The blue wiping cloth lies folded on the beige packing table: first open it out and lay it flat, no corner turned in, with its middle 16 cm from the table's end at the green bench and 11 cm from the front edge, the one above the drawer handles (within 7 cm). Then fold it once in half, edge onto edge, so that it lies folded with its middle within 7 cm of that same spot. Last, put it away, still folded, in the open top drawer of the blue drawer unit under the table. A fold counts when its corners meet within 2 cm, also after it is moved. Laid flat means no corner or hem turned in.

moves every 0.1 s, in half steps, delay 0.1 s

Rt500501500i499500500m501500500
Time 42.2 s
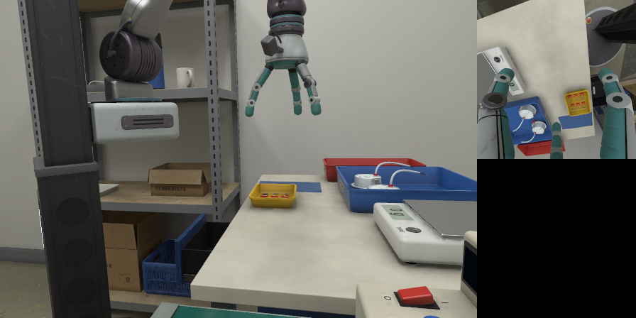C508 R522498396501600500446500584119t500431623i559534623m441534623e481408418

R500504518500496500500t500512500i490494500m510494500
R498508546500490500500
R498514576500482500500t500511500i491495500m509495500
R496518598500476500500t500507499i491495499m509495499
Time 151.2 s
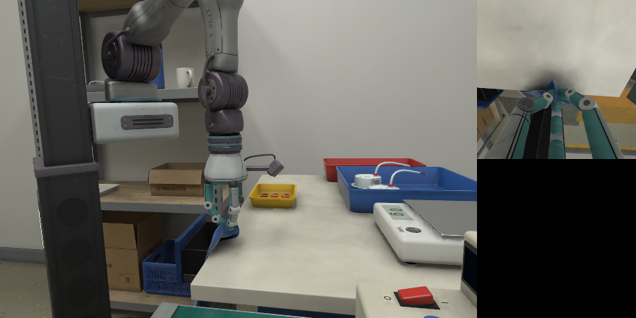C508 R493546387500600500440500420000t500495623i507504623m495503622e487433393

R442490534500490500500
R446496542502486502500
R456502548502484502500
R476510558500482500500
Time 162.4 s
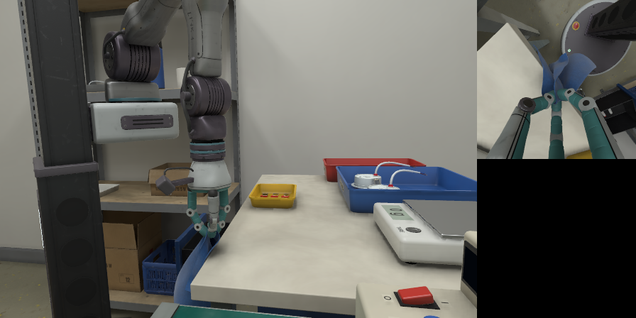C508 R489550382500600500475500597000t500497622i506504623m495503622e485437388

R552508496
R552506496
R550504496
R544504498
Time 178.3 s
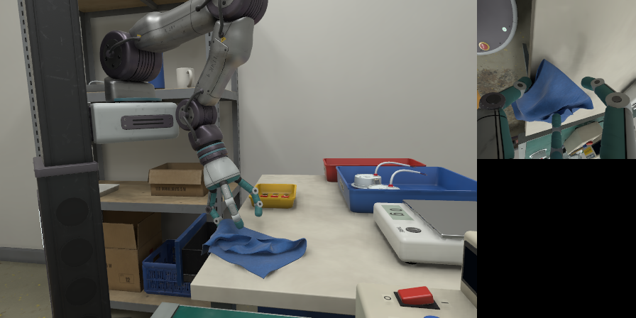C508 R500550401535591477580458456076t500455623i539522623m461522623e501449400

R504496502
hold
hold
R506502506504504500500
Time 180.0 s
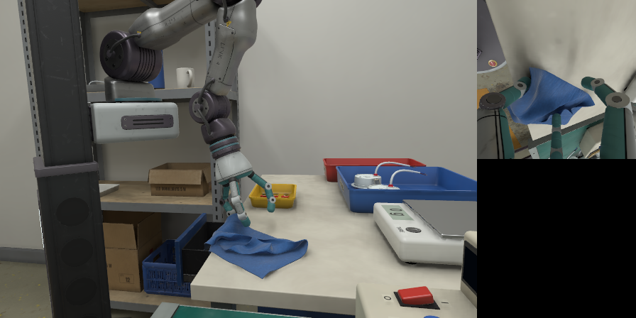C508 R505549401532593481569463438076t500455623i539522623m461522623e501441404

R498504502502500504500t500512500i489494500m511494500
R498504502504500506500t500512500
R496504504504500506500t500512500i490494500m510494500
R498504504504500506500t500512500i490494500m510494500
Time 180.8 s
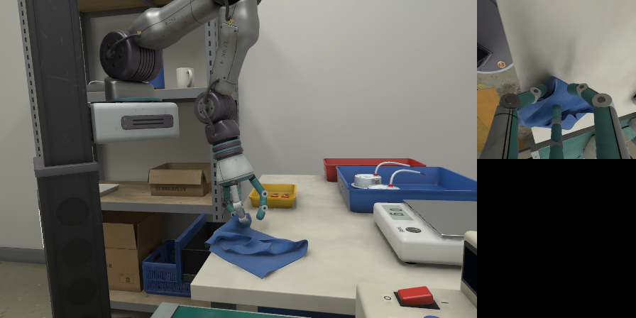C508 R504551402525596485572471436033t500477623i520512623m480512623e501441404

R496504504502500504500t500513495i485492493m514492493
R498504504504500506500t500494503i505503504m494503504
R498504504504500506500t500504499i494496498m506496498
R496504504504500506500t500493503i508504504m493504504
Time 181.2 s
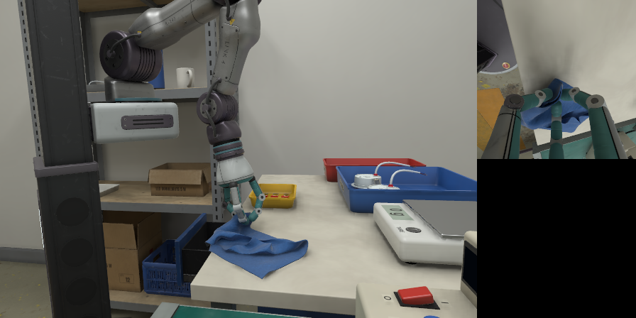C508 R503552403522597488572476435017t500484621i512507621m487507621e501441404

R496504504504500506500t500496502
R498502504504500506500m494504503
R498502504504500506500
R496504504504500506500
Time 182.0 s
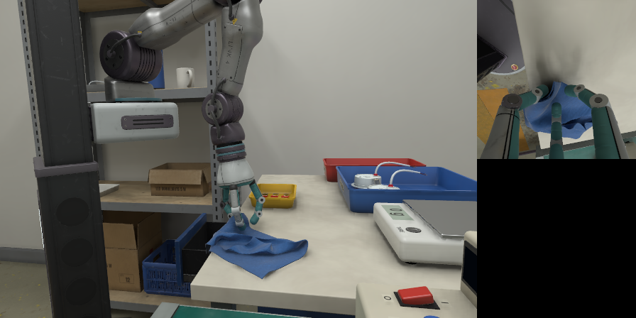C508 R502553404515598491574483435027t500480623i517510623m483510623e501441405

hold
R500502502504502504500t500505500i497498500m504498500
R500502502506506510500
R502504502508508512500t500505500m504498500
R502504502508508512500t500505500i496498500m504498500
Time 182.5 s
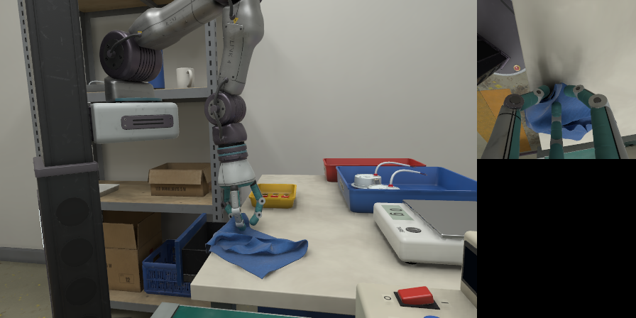C508 R502553405512599493573487433022t500483623i516509623m485509623e501440405

R500502502506506510500t500505500m504498500
R500500502504504506500t500505500i497498500m504498500
R500500502t500505500i496498500m504497500
Rt500505500m504497500
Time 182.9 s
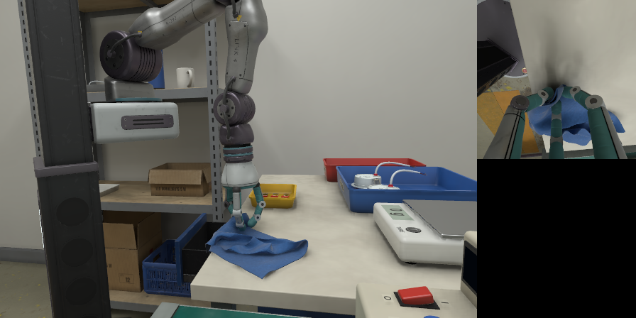C508 R502554405505600497571495429012t500489623i512507623m489506623e501440405

Rt500505500i496498500m505497500
Rt500506500i496498500m505497500
Rt500506499i496497500m505497499
Rt500502499i495497500m507496499
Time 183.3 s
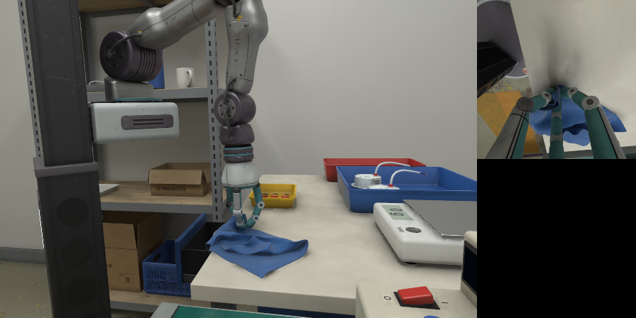C508 R502554405505600497570495429006t500492625i510506624m492505625e501440406

Ri494496499m508496499
Ri493496498m503498498
Ri492495498
Rt500509496i489494494m512493493
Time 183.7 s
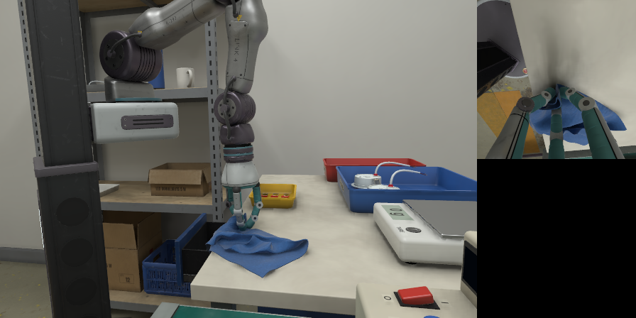C508 R502554405505600497570495429004t500491625i509505625m494504626e501440406

Rt500521487i476486481m526485480
Rt500530477i467481464m536479463
Rt500533473i464479458m538478456
hold
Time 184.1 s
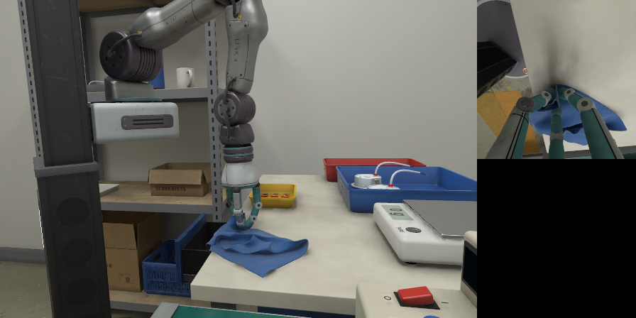C508 R502554405505600497570495429001t500492624i507504625m495503624e501440406

hold
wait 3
R502476496502500502500
R506448492502500506500
R508428490504500506500
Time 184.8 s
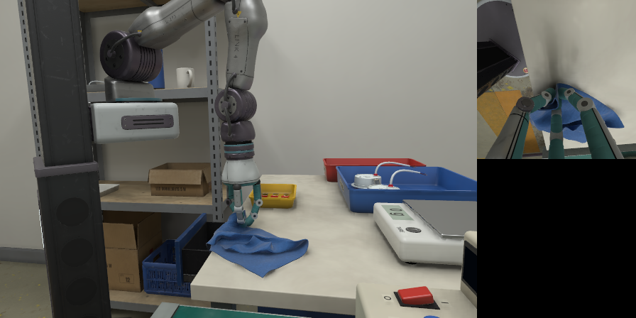C508 R502551405504600498571496429001t500492624i507504625m495503624e500438406

R508420486502500506500
R510418482502500504500
R510418480
R512418478502500502500
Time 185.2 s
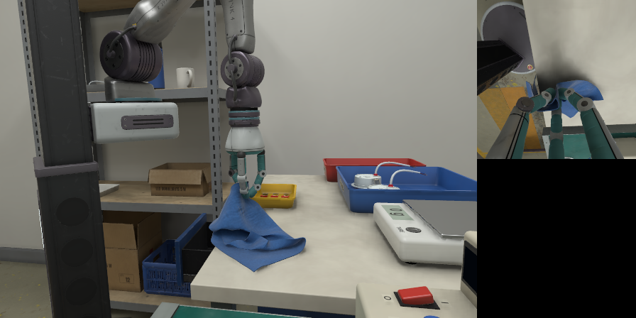C508 R504532401501600500571499429001t500492624i507504625m495503624e491421409

R512418476
R512420474
R512420474500498500500
R510418476500494500500
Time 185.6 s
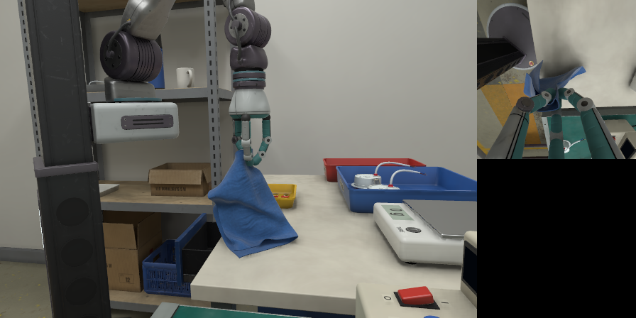C508 R506518396500600500571500429001t500492624i507504625m495503624e483412412

R508418480500490500500
R504418484500486500500
R502418486500482500500
R500428488500482500500
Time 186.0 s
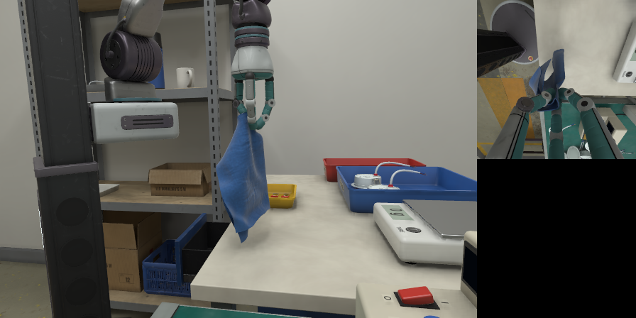C508 R507501392500600500576500435001t500492624i507504625m495503624e475405415

R500446492500484500500
R500470496
hold
hold
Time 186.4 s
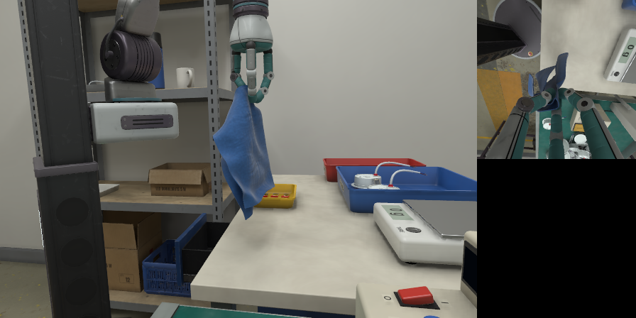C508 R507491391500600500582499442001t500492624i507504625m495503624e469401418

hold
hold
hold
hold
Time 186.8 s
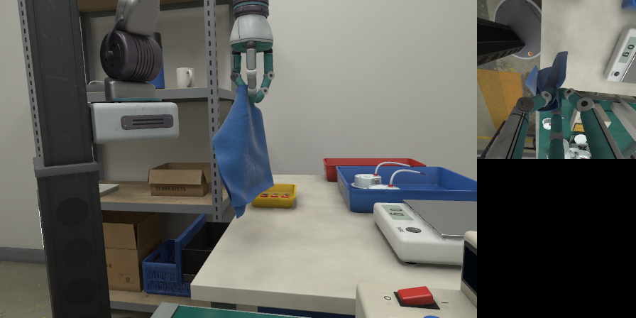C508 R507491391500600500582500442001t500492624i507504625m495503624e469401418

R502502500
hold
hold
hold
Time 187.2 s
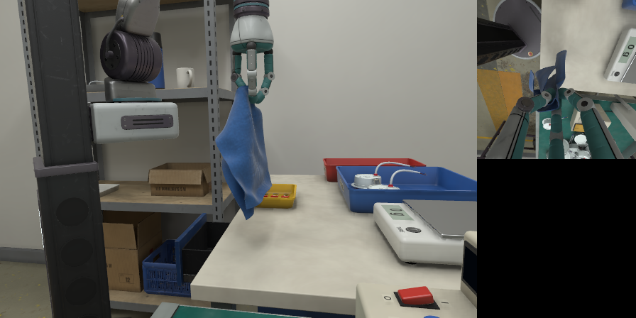C508 R507491391500600500582500442001t500492624i507504625m495503624e469401418

hold
hold
hold
hold
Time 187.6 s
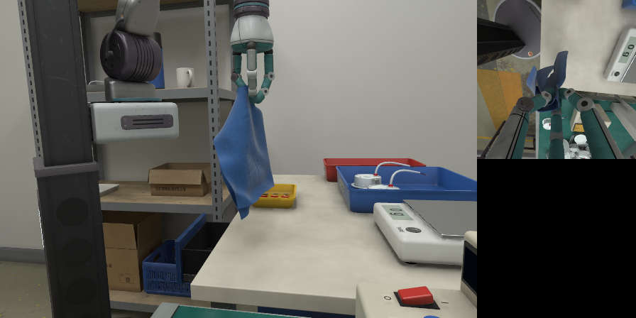C508 R507491391500600500582500442001t500492624i507504625m495503624e469401418

hold
hold
hold
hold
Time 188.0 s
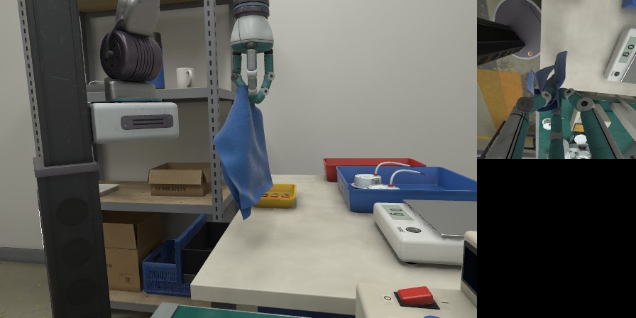C508 R507491391500600500582500442001t500492624i507504625m495503624e469401418

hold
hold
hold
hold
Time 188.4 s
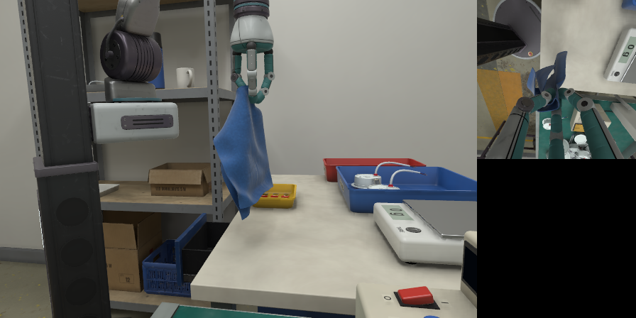C508 R507491391500600500582500442001t500492624i507504625m495503624e469401418

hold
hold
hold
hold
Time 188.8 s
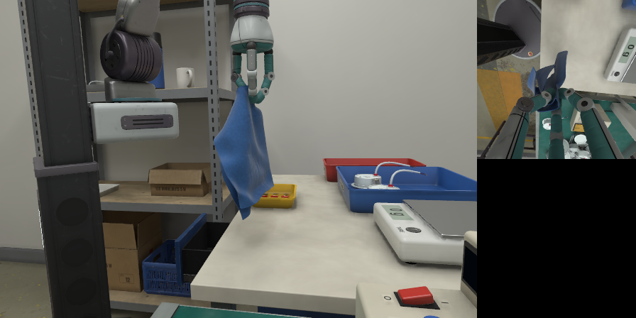C508 R507491391500600500582500442001t500492624i507504625m495503624e469401418

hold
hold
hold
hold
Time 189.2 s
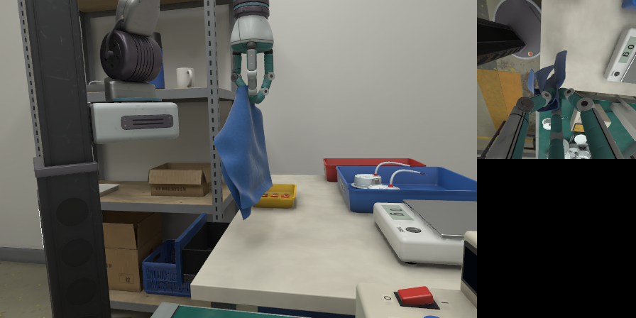C508 R507491391500600500582500442001t500492624i507504625m495503624e469401418

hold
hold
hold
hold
R484504500506496508500
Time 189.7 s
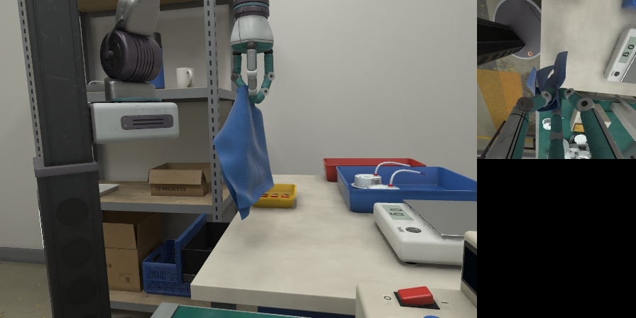C508 R507491391500600500582500442001t500492624i507504625m495503624e469401418

R466508496512490516500
R452512492518486520500
R446512492522486520500
R444514494524486520500
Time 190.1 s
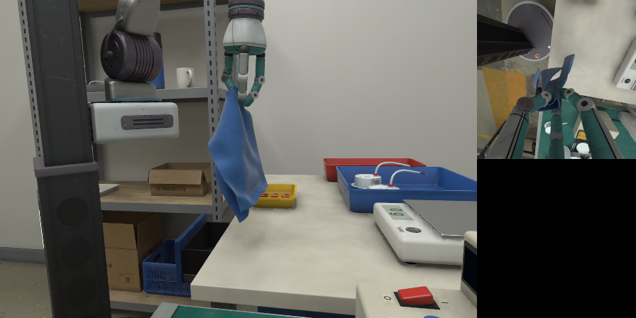C508 R499493390490599509585513449001t500492624i507504624m495503624e470403414

R444514494526488518500
R446514494528488516500
R448514494530488514500
R450514496530488510500
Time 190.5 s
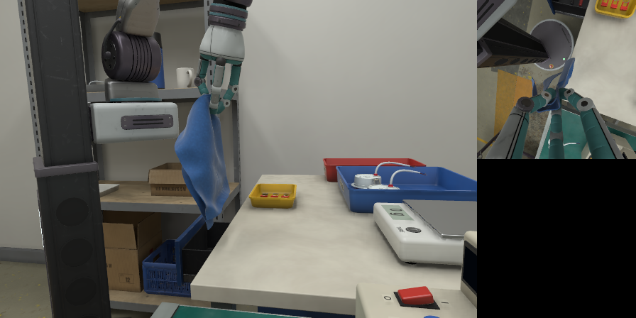C508 R488496389478595523586530459001t500492624i507504624m495503624e470406408

R450514496530490508500
R450514496532490506500
R452514496532492502500
R458512496528494500500
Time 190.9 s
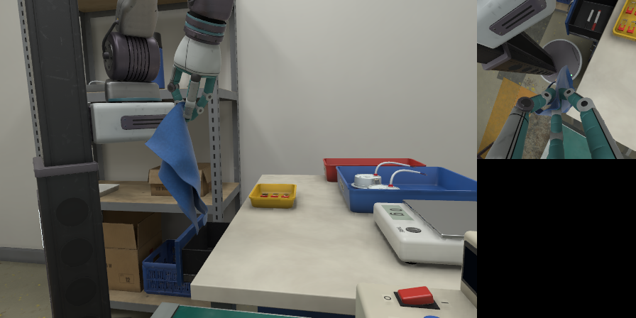C508 R477498388471586541587542474001t500492624i506504624m495503624e469411399

R470508498522496500500
R484504502512498500500
R496502504504498500500
R502500504
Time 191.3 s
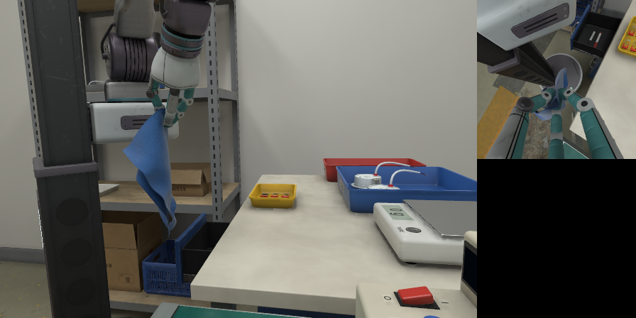C508 R470500387470579554588545484001t500492624i506504624m495503624e467416392

hold
hold
hold
hold
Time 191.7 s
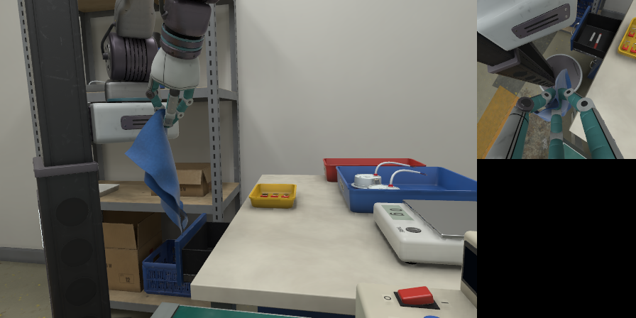C508 R470500387470579554588545484001t500492624i506504624m495503624e467416392

R502498502
hold
hold
hold
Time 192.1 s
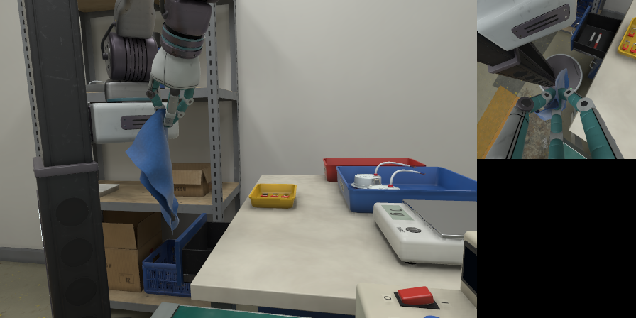C508 R470500387469579554588545484001t500492624i506504624m495503624e467416392

hold
hold
hold
hold
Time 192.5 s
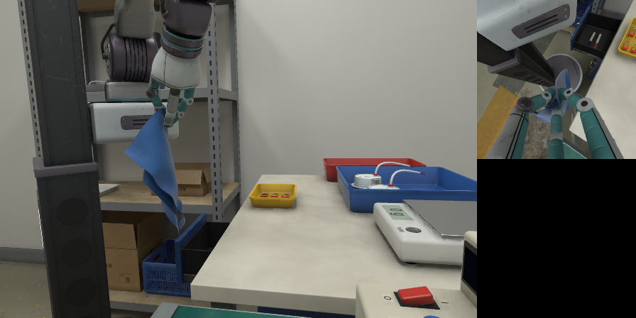C508 R470500387469579554588545484001t500492624i506504624m495503624e467416392

hold
hold
hold
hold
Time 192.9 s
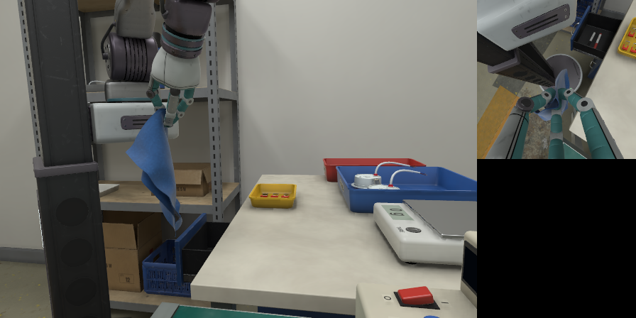C508 R470500387469579554588545484001t500492624i506504624m495503624e467416392

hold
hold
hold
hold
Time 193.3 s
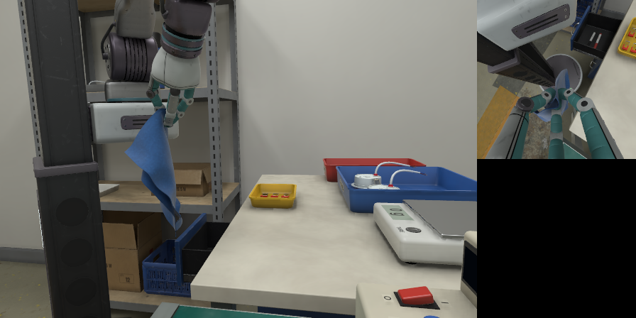C508 R470500387469579554588545484001t500492624i506504624m495503624e467416392

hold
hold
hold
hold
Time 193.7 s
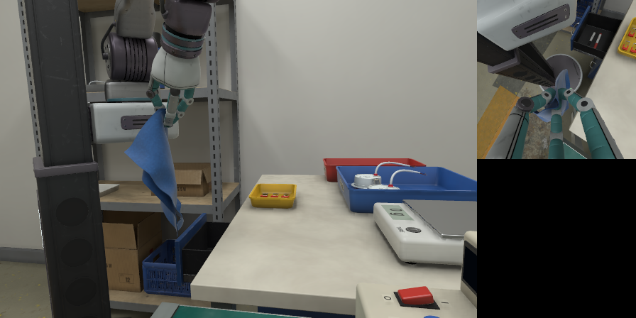C508 R470500387469579554588545484001t500492624i506504624m495503624e467416392

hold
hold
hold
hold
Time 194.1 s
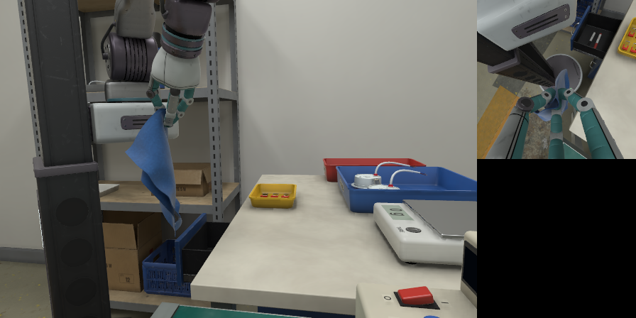C508 R470500387469579554588545484001t500492624i506504624m495503624e467416392

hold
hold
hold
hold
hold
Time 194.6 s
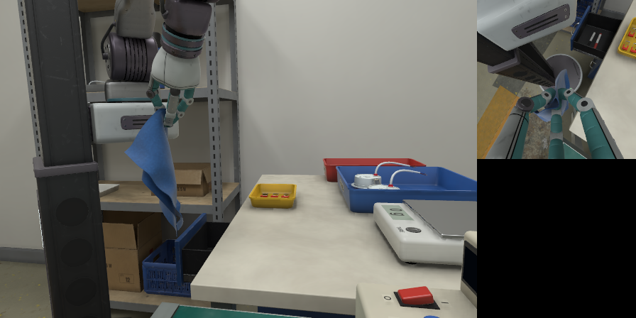C508 R470500387469579554588545484001t500492624i506504624m495503624e467416392

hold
R502528502
R502558502
R502584502
R502594502
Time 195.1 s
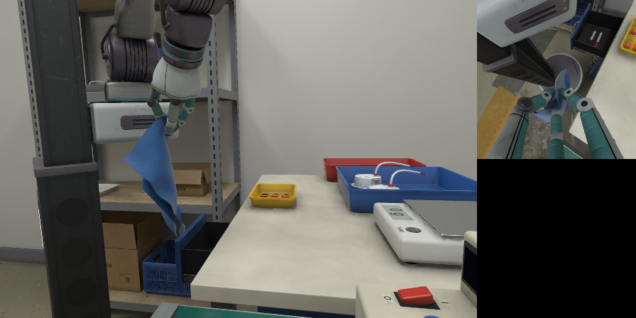C508 R470506387469578554588545484001t500492624i506504624m495503624e469419390

R506598502498500500500
R512594500498500502500
R522588498496498504500
R528582496496498504500
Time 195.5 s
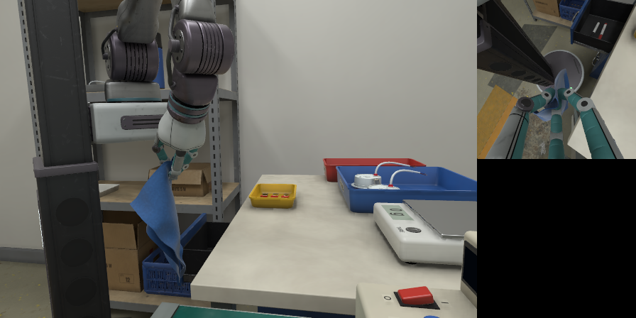C508 R472527387468578554587547484001t500492624i506504624m495503624e476436382

R534576496494498504500
R538570496494498504500
R544560494494496506500
R548548494494496506500
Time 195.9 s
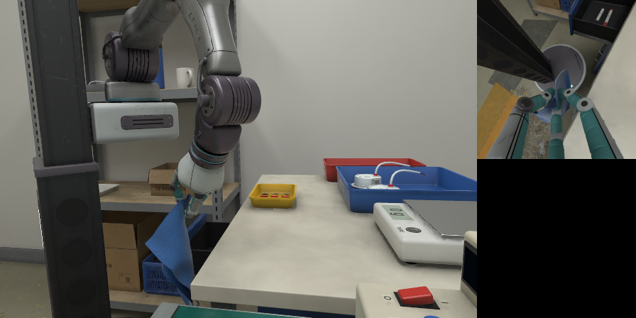C508 R478541386464578551586549485001t500492624i506504624m495503624e482447381

R550534496492498506500
R550524496492498506500
R552518496492498504500
R552514496492496504500
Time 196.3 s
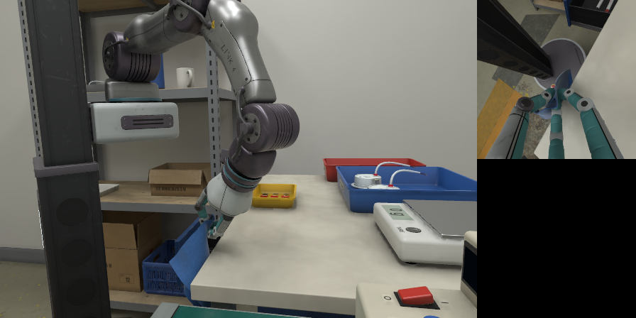C508 R488549384459578547584553484001t500492624i506504624m495503624e489459384

R554508496492498502500
R552506496492498502500
R550504496492498502500
R544502496494498500500
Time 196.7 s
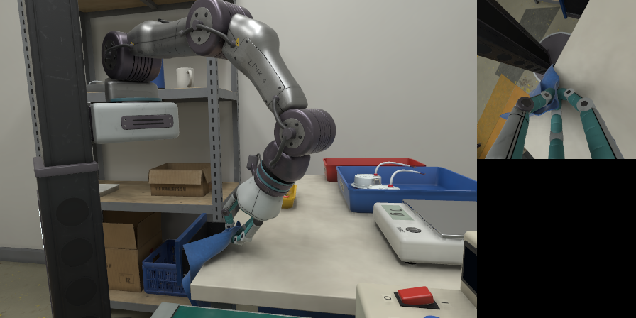C508 R499551383456580542582554483001t500492624i506504624m495503624e494466388

R526500498
R508500500498500500500
R500500500
hold
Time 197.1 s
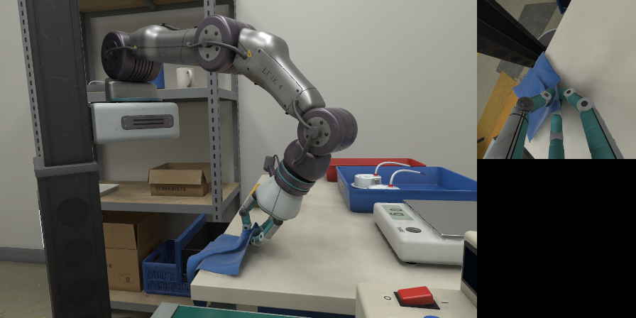C508 R505552383456581539582554482001t500492624i506504624m495503624e496471391

hold
hold
hold
R498498502
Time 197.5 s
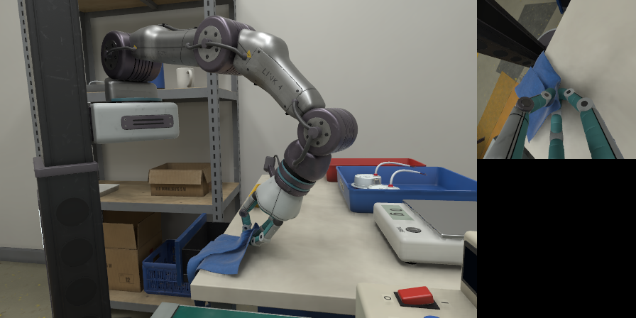C508 R505552382456581539582554482001t500492624i506504624m495503624e496472391

hold
hold
hold
hold
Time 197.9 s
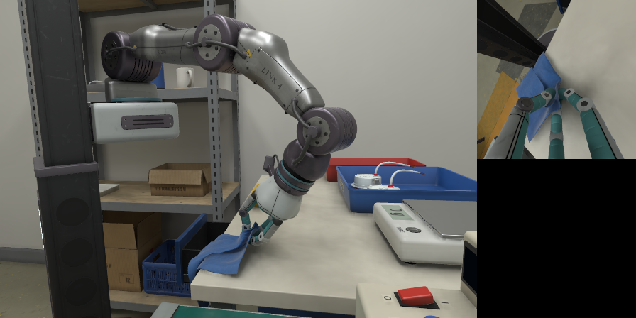C508 R505551382456581539582554482001t500492624i506504624m495503624e496471390

hold
hold
hold
hold
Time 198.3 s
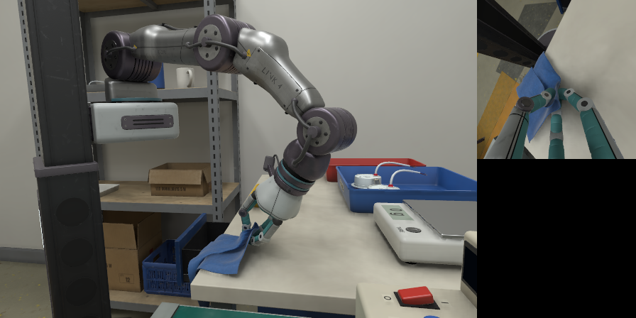C508 R505551382456581539582554482001t500492624i506504624m495503624e496471390

hold
hold
hold
hold
